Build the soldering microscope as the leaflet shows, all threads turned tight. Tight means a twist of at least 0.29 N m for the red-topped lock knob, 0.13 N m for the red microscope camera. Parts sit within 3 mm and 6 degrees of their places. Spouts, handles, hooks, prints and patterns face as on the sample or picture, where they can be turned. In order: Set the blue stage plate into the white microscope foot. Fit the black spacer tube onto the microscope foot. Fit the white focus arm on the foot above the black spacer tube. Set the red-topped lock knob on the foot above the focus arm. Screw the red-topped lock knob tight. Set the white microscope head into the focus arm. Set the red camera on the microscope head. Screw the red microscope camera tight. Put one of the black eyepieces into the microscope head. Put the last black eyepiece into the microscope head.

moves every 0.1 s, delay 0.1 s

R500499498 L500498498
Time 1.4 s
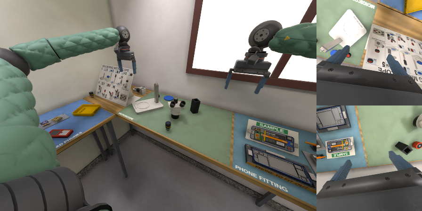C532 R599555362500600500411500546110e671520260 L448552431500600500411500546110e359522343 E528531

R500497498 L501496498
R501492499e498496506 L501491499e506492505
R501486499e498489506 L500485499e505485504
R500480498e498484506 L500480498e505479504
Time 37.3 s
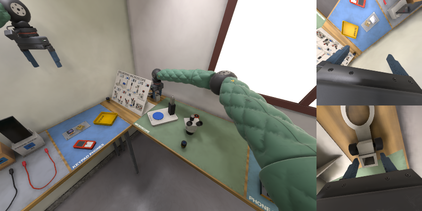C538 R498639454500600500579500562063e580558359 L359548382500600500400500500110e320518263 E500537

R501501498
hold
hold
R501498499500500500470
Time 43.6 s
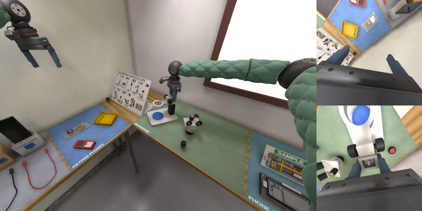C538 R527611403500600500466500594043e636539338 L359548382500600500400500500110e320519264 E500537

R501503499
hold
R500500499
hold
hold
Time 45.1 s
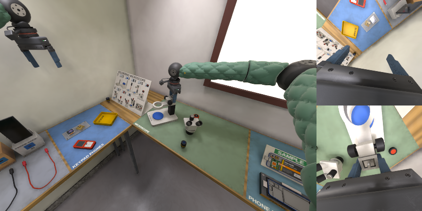C538 R527612402500600500466500594043e636541338 L359548382500600500400500500110e320519264 E500537

hold
R501499498
hold
R501498499
R500494499
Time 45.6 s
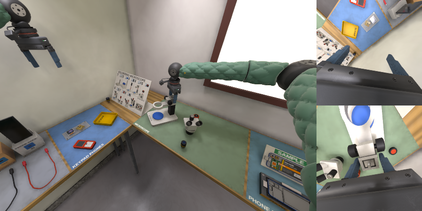C538 R527612402500600500466500594056e636541338 L359548382500600500400500500110e320519264 E500537

R500486499
R501477500
R502469503500499500500
R502468510
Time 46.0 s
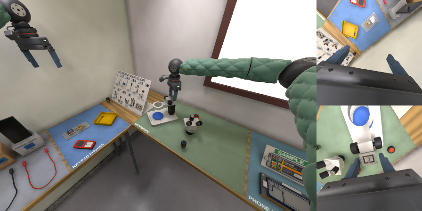C538 R527605403500600500466500594056e636539338 L359548382500600500400500500110e320519264 E500537

R504479525500498500500
R506492540500497500504e479502513
R507507547500497500500e475508516
R506517546501497500500
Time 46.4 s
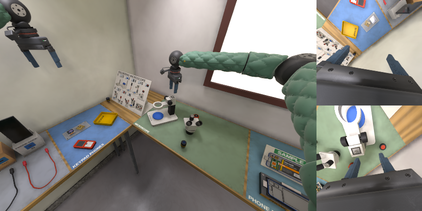C538 R528599416500600499462500593059e632536340 L359548382500600500400500500110e320519264 E500537

R505529537501497500500
R504538529501497500500
R504542519501497500500
R503542511501497500500
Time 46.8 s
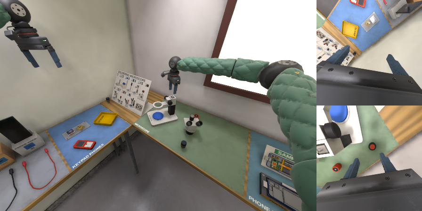C538 R530610430500600499459500591060e624543345 L359548382500600500400500500110e320519263 E500537

R502539505501497500500
R501537502501497500500e488520507
R501534500
R501529500500499500500
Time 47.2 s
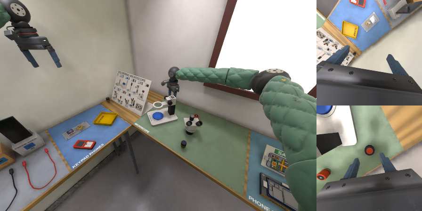C538 R530630434500600500454500589060e621552347 L359548382500600500400500500110e320519263 E500537

R501523499500499500500
R501516499
R501508499500499500500
hold
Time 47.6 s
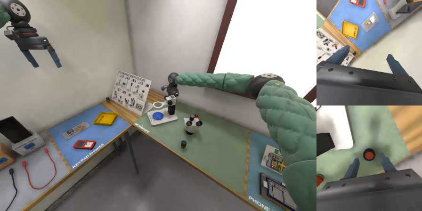C538 R530640434500600500453500588060e620557348 L359548382500600500400500500110e320519263 E500537

R501499498
hold
R501499499
hold
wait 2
